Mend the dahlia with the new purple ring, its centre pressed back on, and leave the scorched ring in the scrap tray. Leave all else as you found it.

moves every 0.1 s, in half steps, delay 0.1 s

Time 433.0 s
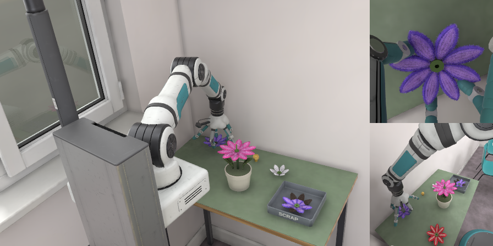C529 R511740635495600503549499587074t500454646i609465633m527538647r474535647l392465633e488618554

hold
hold
R502496497
hold
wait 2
R500486496m498497500l501500501
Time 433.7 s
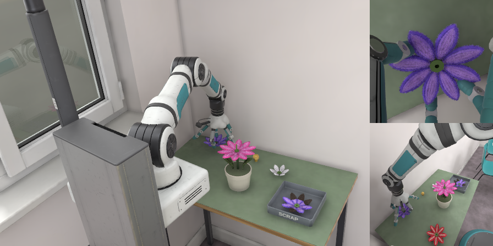C529 R512740635495600503549500587074t500454646i609465633m527538647r474535647l392465633e488618554

R500474496
R500458493
R502446489
R503430483
R505420473
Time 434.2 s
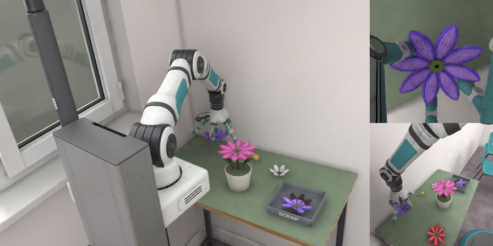C529 R512732634495600503550499587074t500455646i609465633m527538647r474535647l392466634e488611552

R510412459
R514412445
R516418430500500500500
R518428419
R521440411
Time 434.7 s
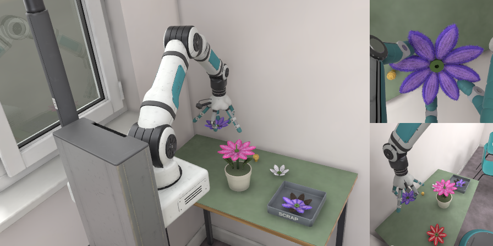C529 R515707619496600504549499587074t500455646i609465633m527538647r474535647l393466634e487588541

R524450406
R524460402
R523468396
R524476395
R525482397500500500500
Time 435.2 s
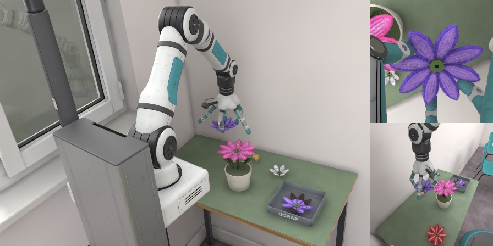C529 R522696593495600504549499587074t500455646i609465633m527538647r474535647l393466634e487569523

R523490403
R521496411
R517502425
R514506440
R510508459
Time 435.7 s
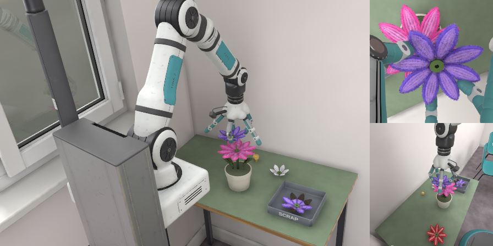C529 R527695570495600505549498587074t500455646i609465633m527538647r474535647l393466634e488561509

R505506473
R502504485
hold
hold
hold
R506506502502500501500
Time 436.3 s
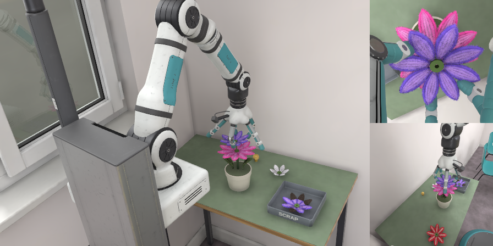C529 R529697565495600504549499587074t500455646i609465633m527538647r474535647l393466634e488560507

R511512505t500502500m499497499l500499499
R508512503
R503508499502500501500l499499499
R499508497
R499508497i501499498
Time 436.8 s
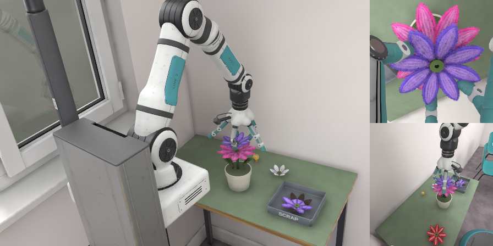C529 R530699566495600505549498587074t500454647i609465633m527538647r474535647l393465634e490562509

R501504498
R501500498
Rl499500499
hold
R499500497
R499506497
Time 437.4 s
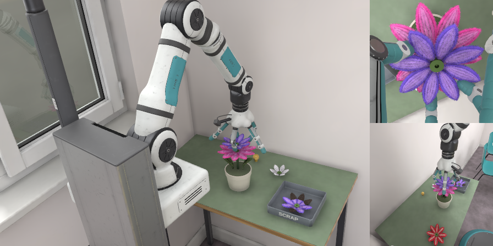C529 R530701566494600505549498587074t500454647i606465635m527538647r474535647l391464633e491562510

R499512497
R499514497
R501514498
R501514498
R499514497t500502500i504499497m499498500
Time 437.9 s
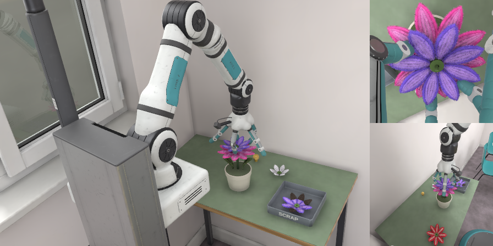C529 R530704566494600505549498587074t500454647i606465635m527538647r474535647l391464632e492564511

Rt500501500i501500499m500499500
Rt500499500i501500500m500501500
Rr499501500
Rt500499500m501501500
Rt500499500i499500500m501501500r499502500
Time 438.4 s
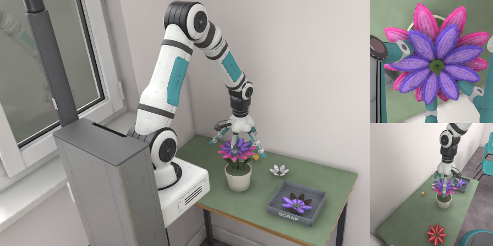C529 R530706566494600505549498587075t500453647i606465635m527539647r474535647l391464632e493565512

Rt500496500i498500502m503503500r498503500
Rt500493500i501500500m504505500r496506500l499500499
Rt500495500i505499496m503503500l498499498
Rt500498500i506499495l497499498
Ri504499496
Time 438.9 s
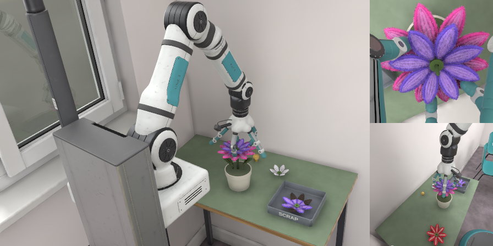C529 R530706566494600505549498587087t500448647i607465635m530542647r471540647l390464632e493565512

Rl498500499
R501496498i504499496
R501494498i506498494
R500492496
R500488496i506498494l499499499
R499486497i504499496
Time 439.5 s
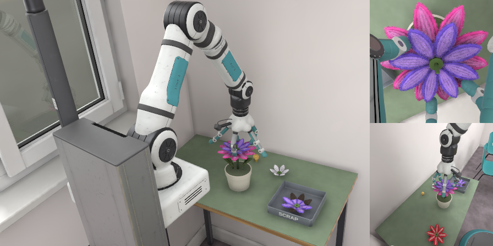C529 R530705566494600505549498587088t500448647i609465633m530542647r470542647l388464630e493564512

Ri504499496
hold
hold
R501484498
R501470498500498500500t500502500i503499497m499498500r501499500
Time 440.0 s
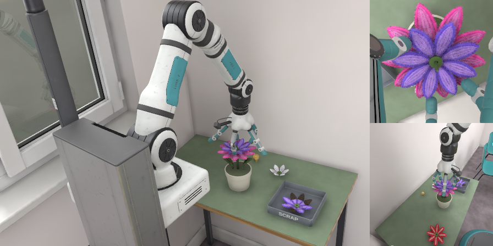C529 R530704566494600505549498587088t500448647i610465632m530542647r470542647l387463629e492564511

R500452496500490500500t500506500m497495500r503496500
R502440497498482499500t500509500m495493500r505493500
R513444501498478499500t500511500m494491500r506491500
R526458507498474499500t500501500m498497500r502497500
R542476512498470499500t500505499i502499498m497496499r502497499l501501501
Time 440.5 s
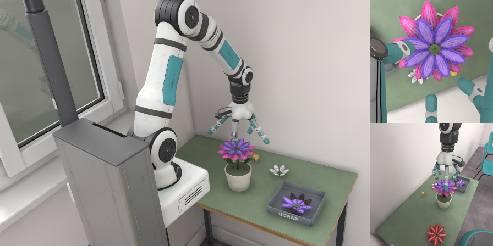C529 R531691566495600504539498592073t500456647i610465632m526536647r474536647l387463629e488559506

R551490516498466499500t500502500i503499497r501499500l500501500
R552496514499466497500t500506500m497496500r503496500
R552498514499466497500l499500499
R551500513499466497500t500503499m498498500l500499500
R551502513499466497500t500508497i501499499m496494498r504495498l505501504
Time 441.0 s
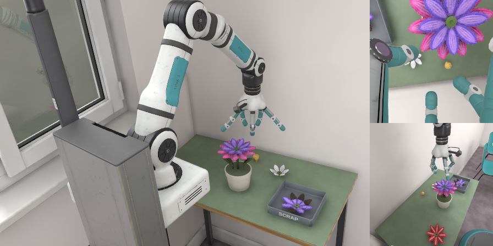C529 R544688571495600501508499600062t500462647i610465632m523531647r477532646l387464629e494563510

R550504515500464496500t500501500i504498496m500499500r500499500l500499500
R551504516500464496500t500498501l499500499
R554508515500466496500i503499497
R556514516500466496500
R558524518500468496500m500501500
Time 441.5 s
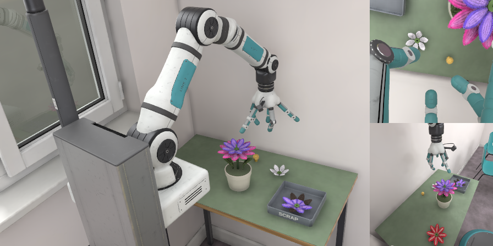C529 R559690576498600499474500597058t500463647i612463630m522529647r478530646l388464630e502571515

R556538516499470497500
R543562511501482498500l497499497
R529584507501492498500
R515596502501498498500
R506600502l498499498
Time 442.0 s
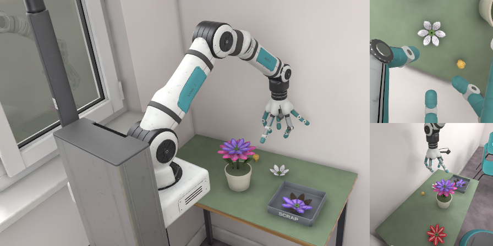C529 R572705580500600499454501589059t500462647i611464631m522530647r478530646l389464631e512584522

R501602498
R499600497
R499588497
R498572499
R498552499
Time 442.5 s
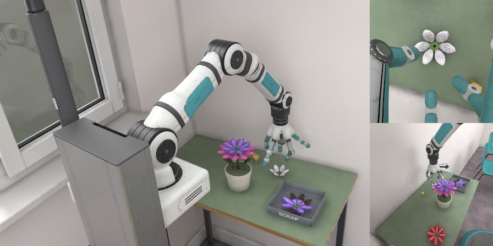C529 R573732581500600499454501589059t500462647i611464631m522530647r478530646l387463629e519601528

R499532497
R499514497
hold
hold
hold
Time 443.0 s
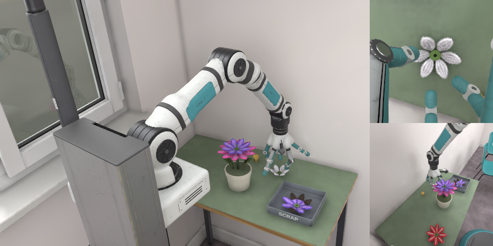C529 R573741581501600499454501589059t500462647i611464631m522530647r478530646l387463629e520607530

R499506497500496500500
R499514497500492500500
R499524497
R499528497501496498500
R499526497
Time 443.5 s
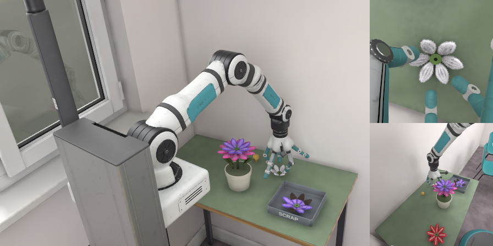C529 R573745581501600499451501587059t500462647i611464631m522530647r478530646l387463629e521609531

R498518499502498501500
R498512499
R501508498500500500500
R501502498
hold
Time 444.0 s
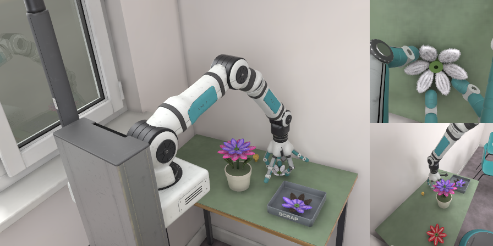C529 R573750581500600499450501586059t500462647i611464631m522530647r478530646l387463629e522613531

Rt500502500m499499500r501499500
Rt500505500m497496500r503497500
Rt500505500
Rt500505500m497496500r503497500
Rt500505500m497496500r503496500
Rt500502499m499498499r500499500l501500501
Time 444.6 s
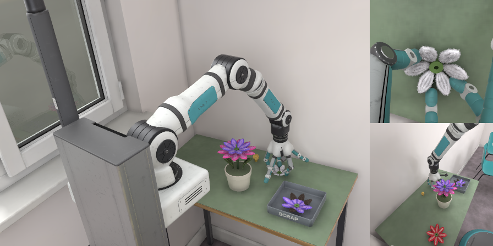C529 R573750581501600499450501586050t500467647i611464631m520527647r481527646l387463629e522613531

Ri500500499l502501502
R499496497i499500500
R499492497l502501502
R499484497i501500499
R500478500
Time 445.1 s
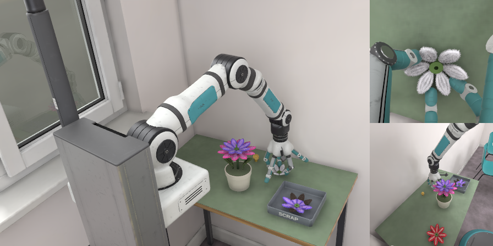C529 R573749580501600499450501586050t500467646i607465635m519527647r481526646l389464631e522613531

R500474500
R499470497
R499466497
R499468497
R499480497
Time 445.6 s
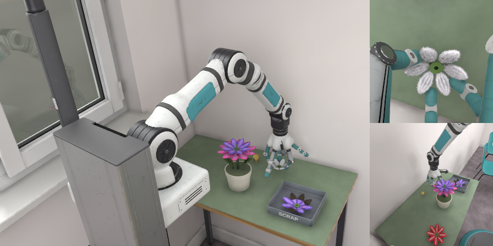C529 R573741581501600499450501586050t500467646i607465635m519527647r481526646l389464631e520607530

hold
hold
hold
R498488499
R498476499
R499462497l501500501
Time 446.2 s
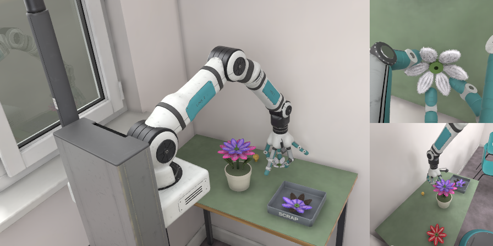C529 R573739581500600499450501586049t500468646i607465635m519527646r481526646l389464631e520605530

R499452497
R499438497
R499424497
R497410498
R492404495
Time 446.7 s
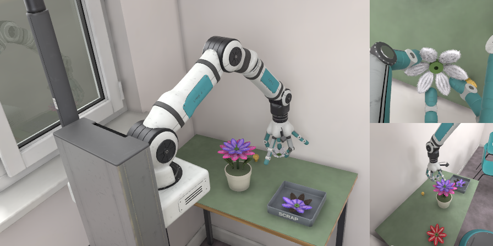C529 R573724581501600500450501586049t500468646i607465635m519527646r481526646l390464632e517595526

R484404492501500503500
R473408490
R461422487
R450438482
R434454477
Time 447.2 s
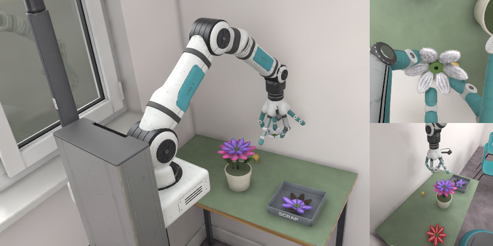C529 R567700579500600500450500586049t500468646i607465635m519527646r481526646l390464632e508578519

R420466473
R411480469
R409492468501500503500
R414500471
R424504473
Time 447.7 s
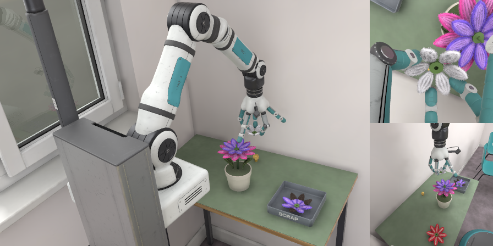C529 R545692572500600500450500586049t500468646i607465635m519527646r481526646l390464632e494564511

R440508479
R453510484
R470514488
R485514493
R496510495
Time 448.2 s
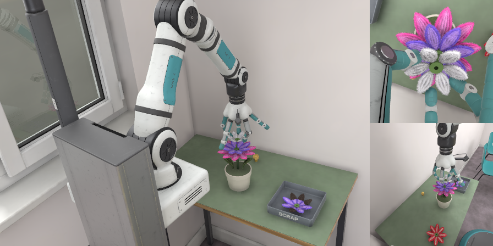C529 R529695567499600500450499586049t500468646i607465635m519527646r481526646l390464632e487560508

hold
hold
hold
R499504502504500500500
R500510507506500502500
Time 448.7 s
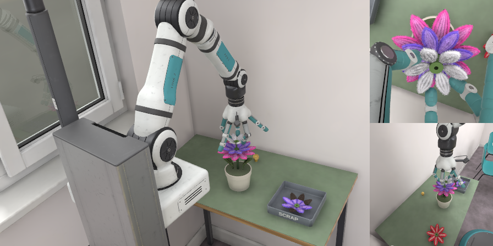C529 R529697567499600501450499586049t500468646i607465635m519527646r481526646l390464632e488561509

R501510506504500500500
R501508503
R500506500l499500499
R500504500
R499504497
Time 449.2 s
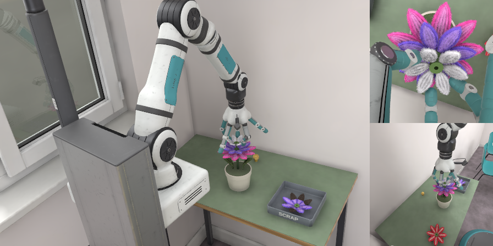C529 R529699569499600503450497586049t500468646i607465635m519527646r481526646l390464632e489562510

R500506496i504499496
Rr500501500
hold
hold
R499502497
R499508497
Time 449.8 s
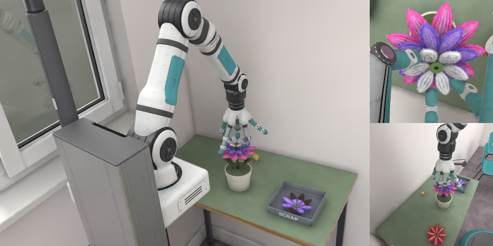C529 R529701568499600503450497586050t500468646i606466635m519527646r481527646l392465633e489562511

R499512497
R499512497t500501500i504499497l498499498
Rt500501500i501500499m500499500l499500499
Rt500499500i500499500m500501500l499500500
Ri499500500m501501500r499501500
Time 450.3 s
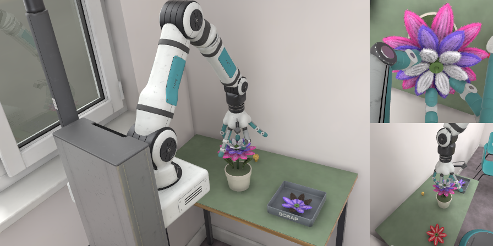C529 R529703568499600503450497586050t500468646i607466635m519527646r481527646l392465634e490563512

Rt500498500i501500499l499500499
Ri501500499m501501500r499502500
Rt500496500i502500499m502503500r498503500
Rt500495500i503499498m503504500r497504500l498499499
Rt500495500i504499497m503504500r497504500l497499498
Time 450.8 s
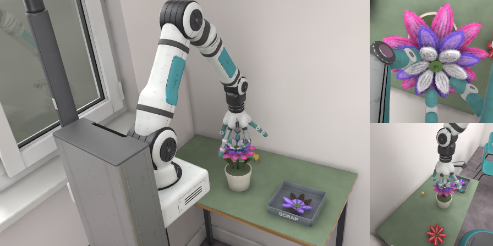C529 R528703568499600503450497586054t500465646i607466635m520528646r479529647l391465633e490563512

Rt500496500i504498496l497499497
Rt500496500m502503500l498499498
Ri503499497l498499498
Rm502502501
Rt500498501
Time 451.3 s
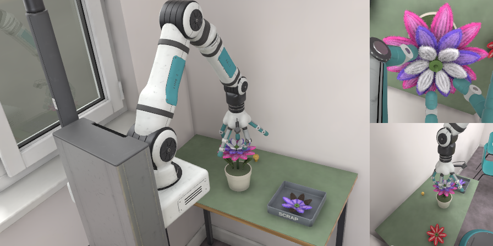C529 R529703568499600503450497586064t500460646i611464630m523532646r477532647l388464630e490563512

R501496498t500500501m500500501r501499500l501500500
R501494498i498500501m499500500l501500501
R499492497t500502500i500500499r499500500l499500499
R499490497i501500499r499500500
R499488497
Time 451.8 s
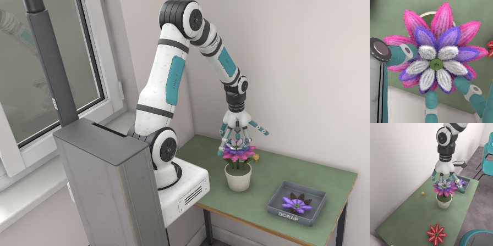C529 R529702569499600503450497586064t500459647i611464630m523533647r477532647l387463629e490563512

R500490496i501500500l498499498
hold
R501498498
Rl499500499
R499496497
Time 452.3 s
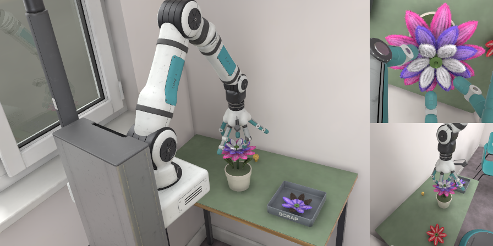C529 R529701568499600503450497586064t500460647i613464629m523533647r476532647l387463629e489562511

R499486497
R501474498t500502500m499498500r501499500
R507462507500506500500t500506500m497495500r503496500
R515458521500514500500t500509500m495493500r505493500
R526468540500522500500t500511500m494491500r507491500
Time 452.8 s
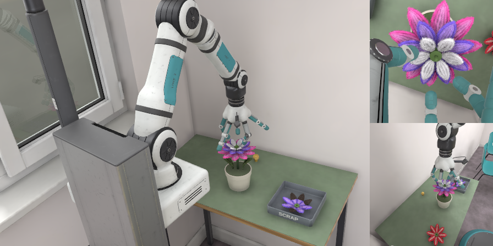C529 R529696569499600503451497587061t500462647i613464629m522531647r477531647l387464629e488561509

R536482556500528500500t500506500m497496500r503496500
R539500562499530502500t500504500m497496500r503496500
R535512560500532500500t500503499m498498499r502498499l501500501
R532522554500534500500t500506497i498500502m497495498r504496498l504501503
R529526547500534500500t500501500i500500499m499498500r501499500l501500500
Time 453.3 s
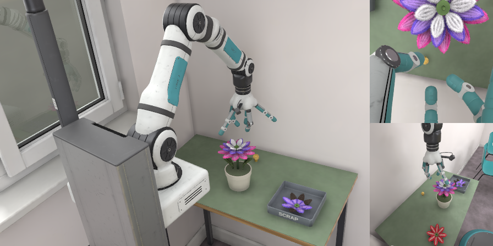C529 R538693585499600502476497597041t500472647i613464629m517524647r483523647l387464629e492567517

R527532543500534500500t500502499i499500500m499498499r501498499l501500500
R525538539501534498500t500504499i498501502m497497499r502497499l503501503
R522542536501534498500t500499500i502499499m500501500r500501500l498499499
R520546532500534500500t500497501m501501501r499501501
R520550529500534500500t500496502
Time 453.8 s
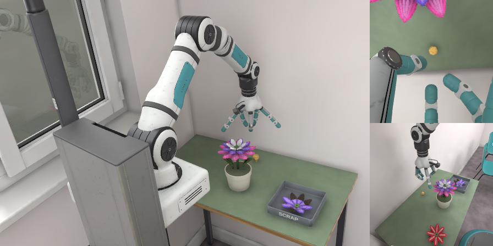C529 R545703597500600502509498600032t500477645i612464630m514520645r485520645l390464631e499580528

R517552525500534500500
R515556521500534500500
R513562517500534500500
R510568514500532500500
R509572513500532500500
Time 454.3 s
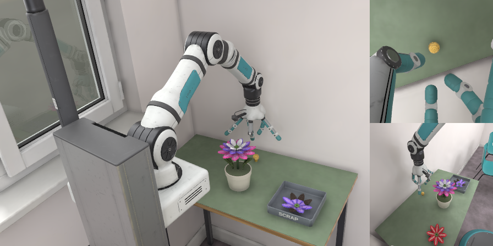C529 R550719605500600500541500591038t500473647i611464631m516521646r484522646l387463629e504595536

R506570509501528498500
R503564502501522498500
R500548500500514500500
R501530498500508500500
R501512498
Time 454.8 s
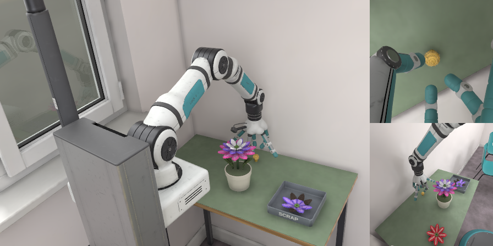C529 R551737607500600500561500579038t500473647i611464631m516521646r484522646l387463629e507609542

R499502497502502501500
hold
hold
R499506497
R499516497
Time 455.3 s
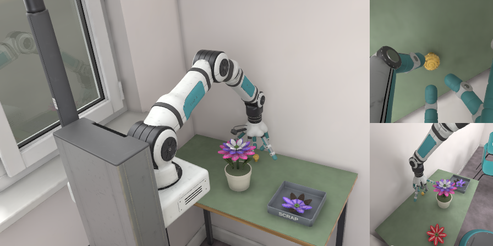C529 R551739607499600500563500578038t500473647i611464631m516521646r484522646l387463629e508611542

R501526498
R501528498
R501524498501500498500
R499518497
R499510497
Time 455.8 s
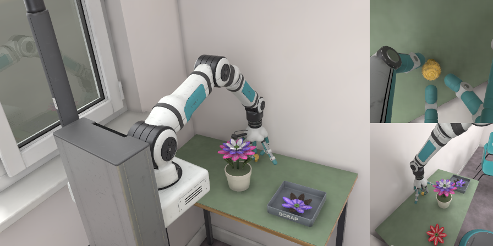C529 R551746607500600500562500578038t500473647i611464631m516521646r484522646l387463629e509616543

R499506497
hold
R499500497
Rt500502500m499499500r501499500
Rt500506500m497496500r503497500
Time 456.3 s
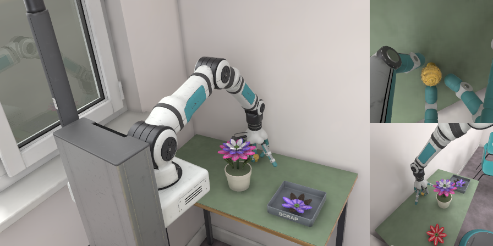C529 R551748607500600500562500578037t500473647i611464631m516521646r484522646l387463629e509617543

Rt500509500m495494500r505494500
Rt500511500m494492500r506492500
Rt500511500m493491500r507490500
Rt500503500m497496500r505494500
Rt500503497i501500499m499498498r501498498
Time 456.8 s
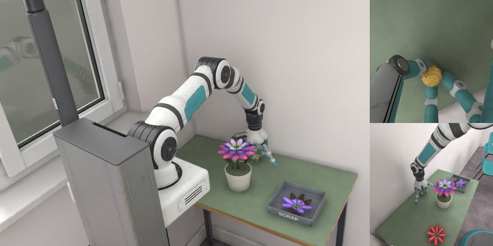C529 R551748607500600500562500578020t500483649i611464631m511515648r489515648l387463629e509617543

Rt500504496i499501501m499498497l503501502
Rt500504497i498501502l504501503
R501494498i498501502l504501503
R501490498l505502504
R499484497
